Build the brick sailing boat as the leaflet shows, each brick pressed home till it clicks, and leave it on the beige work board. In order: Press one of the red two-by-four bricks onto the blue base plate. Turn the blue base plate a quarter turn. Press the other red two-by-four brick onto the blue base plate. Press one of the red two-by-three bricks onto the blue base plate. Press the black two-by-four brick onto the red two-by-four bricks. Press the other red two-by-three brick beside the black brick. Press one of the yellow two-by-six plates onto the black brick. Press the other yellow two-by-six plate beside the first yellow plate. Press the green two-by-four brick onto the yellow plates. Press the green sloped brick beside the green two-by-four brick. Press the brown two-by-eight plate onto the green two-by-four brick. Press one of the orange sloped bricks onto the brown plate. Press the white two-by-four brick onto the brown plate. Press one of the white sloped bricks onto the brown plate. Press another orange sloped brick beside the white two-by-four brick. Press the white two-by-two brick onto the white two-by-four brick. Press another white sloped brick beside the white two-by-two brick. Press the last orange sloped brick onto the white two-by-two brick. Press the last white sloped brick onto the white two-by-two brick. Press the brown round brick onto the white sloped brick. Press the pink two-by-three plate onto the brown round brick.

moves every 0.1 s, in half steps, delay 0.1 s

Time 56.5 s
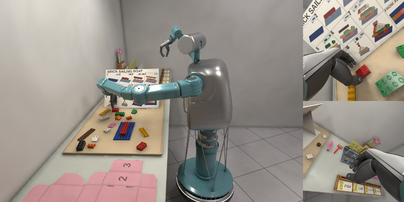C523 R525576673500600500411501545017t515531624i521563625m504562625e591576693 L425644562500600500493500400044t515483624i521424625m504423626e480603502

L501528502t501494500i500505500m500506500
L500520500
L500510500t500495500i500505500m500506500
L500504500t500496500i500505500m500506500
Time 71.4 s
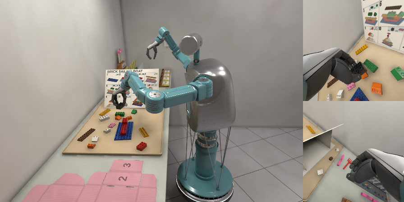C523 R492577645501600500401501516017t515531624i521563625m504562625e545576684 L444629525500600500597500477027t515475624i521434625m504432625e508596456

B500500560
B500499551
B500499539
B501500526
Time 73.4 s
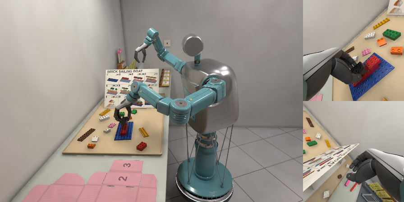C523 R475576622501600500400501495017t515531624i521563625m504562625e522576673 L454636494499600500600501501027t515475624i521434625m504433625e528600442

L491524502498488501500
L496528501
L500524503
L501518504
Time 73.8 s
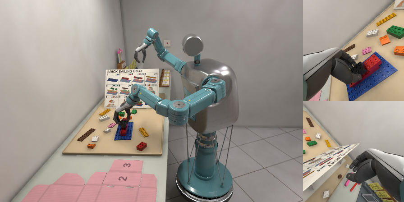C523 R475576622501600500400501495017t515531624i521563625m504562625e522576673 L452641494499600499600501506027t515475624i521434625m504433625e527602443

L500514503
L500512500
L500508500
hold
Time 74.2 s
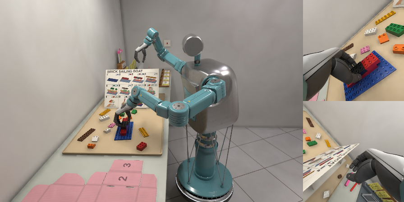C523 R475576622501600500400501495017t515531624i521563625m504562625e522576673 L452643495499600499600501506027t515475624i521434625m504433625e527603443

hold
Lt501493498i500505499m500502499
L500504500t501500500i500501500m500501500
Lt500501500i500499500m500499500
Lt500501500i500498500m500498500
Lt500502500i500498500m500497500
Lt500503500i500497500m500497500
L502492499t500505500i500494500m500495500
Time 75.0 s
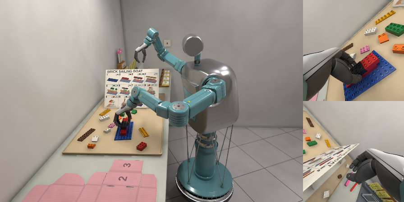C523 R475577622501600500400501495017t515531624i521563625m504562625e522576673 L452644495499600499600501506032t515478624i521431626m504430625e527604443

L502482499t500503500
L502472499502504499500
L502468499503506498500t500495500i500504500m501503500
L502478499t500489500i500511500m501509500
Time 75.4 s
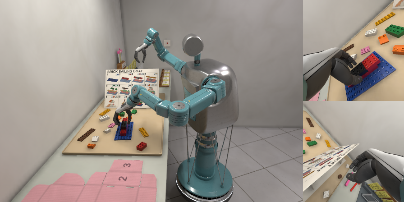C523 R475576622501600500400501495017t515531624i521563625m504562625e522576673 L453640495499600500600501504040t515481624i521426626m503426625e528602443

Lt500487500i500513500m500511501
L500500500t500488500i500513500m500511501
Lt500496500i500507500m500505500
Lt500496500i500504500m500506500
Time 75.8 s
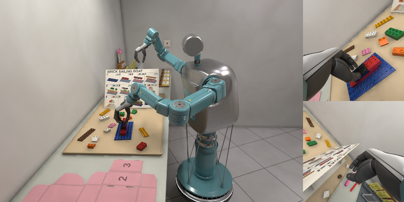C523 R475576622501600500400501495017t515531624i521563625m504562625e522576673 L453638494500600500600500503014t515468625i521440626m504438626e528601442

Lt500497499i500504499m500503499
Lt501486496i499510497m500506498
Lt500498499i500502499m500502499
Lt501491497i499505498m500504499
